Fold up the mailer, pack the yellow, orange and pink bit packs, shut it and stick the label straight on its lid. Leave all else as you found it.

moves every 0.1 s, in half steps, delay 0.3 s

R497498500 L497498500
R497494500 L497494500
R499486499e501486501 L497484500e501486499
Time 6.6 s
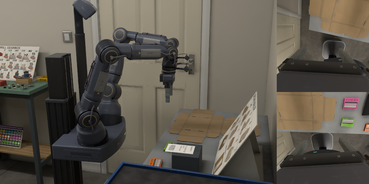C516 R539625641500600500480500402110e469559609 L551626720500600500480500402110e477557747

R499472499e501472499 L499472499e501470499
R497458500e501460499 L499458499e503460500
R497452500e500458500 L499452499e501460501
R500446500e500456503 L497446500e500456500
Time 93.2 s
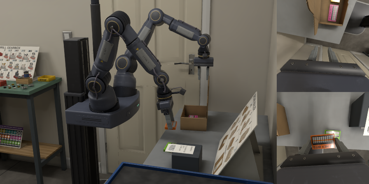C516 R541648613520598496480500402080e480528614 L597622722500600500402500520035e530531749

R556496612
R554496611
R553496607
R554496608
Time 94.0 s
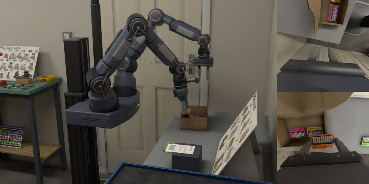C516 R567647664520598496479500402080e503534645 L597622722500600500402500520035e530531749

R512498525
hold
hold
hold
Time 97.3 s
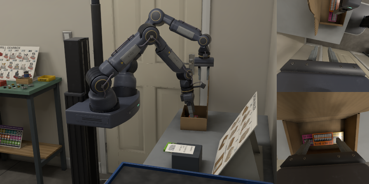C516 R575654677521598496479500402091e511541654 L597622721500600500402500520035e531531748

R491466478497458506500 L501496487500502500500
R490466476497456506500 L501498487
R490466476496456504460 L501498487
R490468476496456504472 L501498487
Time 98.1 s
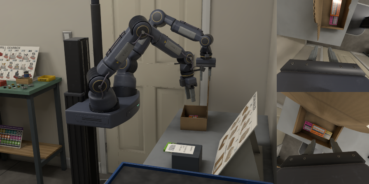C516 R571636669515599501532496405051e504535638 L599622716500600500402500521035e533532745

R495468473496456504500 L503498486
R504470467496456504500 L501498487
R515476456496456507500 L501498487
R527482446496456507500 L503498489
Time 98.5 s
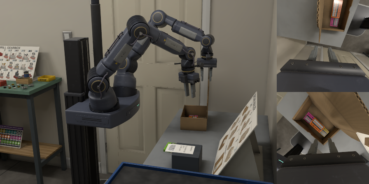C516 R570628664509600503564496423035e501535629 L600622713500600500402500521035e534533744

R543486436497456506500 L503498489
R551490430496456504500 L501498487
R552490431496458504500 L501500487500502500500
R550490434496460504500 L501500490
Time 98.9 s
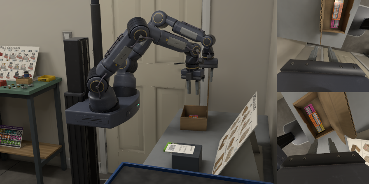C516 R575623653504600502586498449035e505540624 L601622711500600500402500521035e535534742

R532494456497474503500 L500498494
R511496483500488500500
hold
R497498500
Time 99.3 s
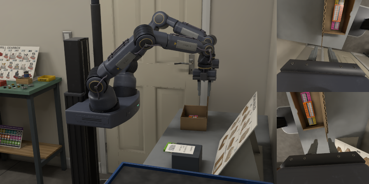C516 R586622639500600500597500476035e511547621 L602622708500600500402500522035e536535741

hold
hold
hold
hold
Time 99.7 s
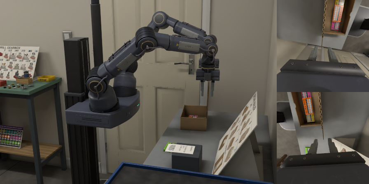C516 R586622638500600500598500479035e511548621 L602622708500600500402500522035e536535741

R499498501
R497498503
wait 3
R499536501500500500495 L499536501499500499495
R497568503500500500465 L497568503499500499465
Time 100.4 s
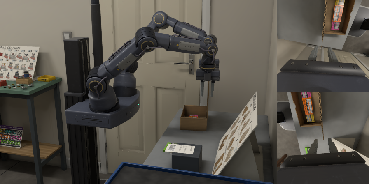C516 R586622639500600500598500479035e511547621 L602622708500600500402500522035e536535741

R497566500 L497564503
R497536500 L497536500
R496514501 L494514500
R496504501500502500500 L494508500501496501500
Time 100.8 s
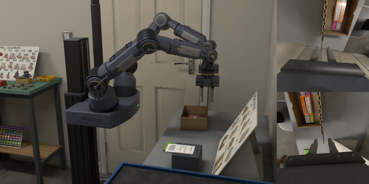C516 R586632639500600500598500479033e513551620 L602632708500600500402500522012e539537740

R493500502500516500500 L490508502501484501500
R486500503500532500500 L484508502501470501500
R479500507499544499500 L476508502500456500500
R476500510500552497500 L472508501499448499500
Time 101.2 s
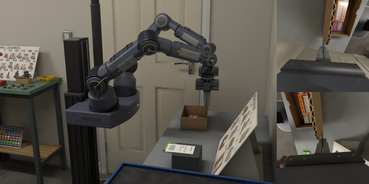C516 R586634639500600500597500474002e514551620 L602633708501600500401501517002e539537740

R475502515500558494500 L467510499499442496500e474480484
R473502516500560494500 L467510496497438494500
R475502520501560493500 L467510494496436493500
R478504520501560493500 L467512491494438494500
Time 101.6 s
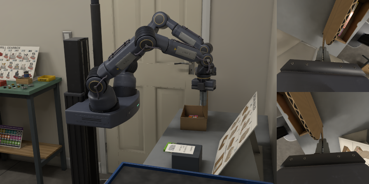C516 R582634641503600500584497445002e511547621 L597633709503600499401503487002e536535739

R478504523504562490500 L469512489493438493500
R479506524504560487500 L469514486490440490500
R481508526505562486500 L470514485488438489500
R484508526507560487500 L473514482487438490500
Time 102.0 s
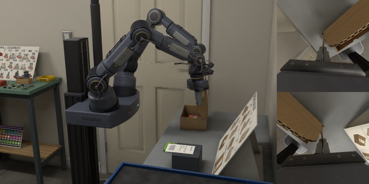C516 R577635645511599498546493412002e505539626 L590634707510599497420507440002e528529736

R486508526508556489500 L477514483487442490500
R489508526510554487500 L480514483487444490500
R489508523510546484500e489488528 L481516485486452489500
R488512519507538481500 L483518489484460485500
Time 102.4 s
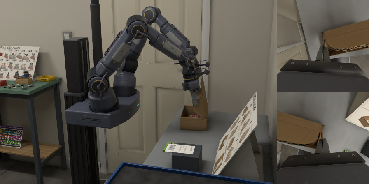C516 R573637650521598495503495400002e501533634 L585636703521598495455505411002e520525731

R485516513502524474500 L482522496487476479500
R482522507498512470500 L480526500490490470500
R480526506495504468500 L479530505492496468500
R479528507495500470500 L480530503494498469500
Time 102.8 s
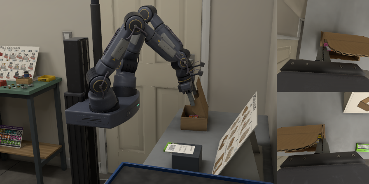C516 R571639654535593492475501403002e497529643 L582639701535593492481499402002e514524725

R483522506495500476500 L485524505494498475520
R489510503497500486500 L492514503497498486500
hold
hold
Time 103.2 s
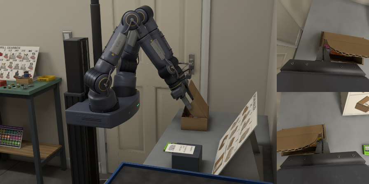C516 R568644655556582488475503403002e492532675 L578644701556582487482497402002e509526712

hold
hold
L496498501
L494494500
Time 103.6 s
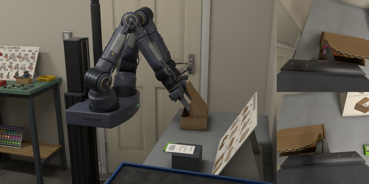C516 R568645655557581487474503403002e492533678 L578645701557581488483497402022e509527710

L489484503500502500540
L476462510501508496540
L469448518501516490540
L476456522503534483540
